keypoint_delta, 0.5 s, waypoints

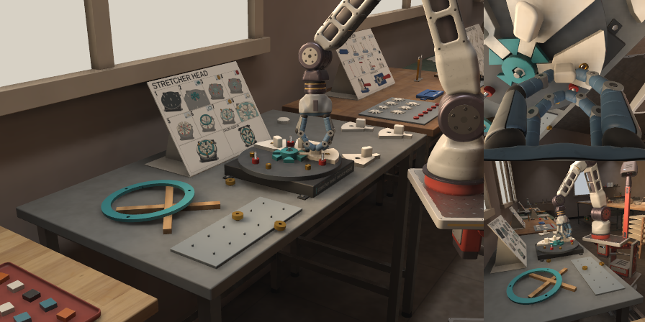R 199 492 1477, 0 98 -18, 99 -3 -12, 27, tips 18 -20 147, 18 23 147, -18 7 143, -18 -5 142. Base. Camera 584, -1 34 94, 100 2 0

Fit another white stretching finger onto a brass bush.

R500502500495500501505500499t500498500i500503500m500502500r500498500 B500500500
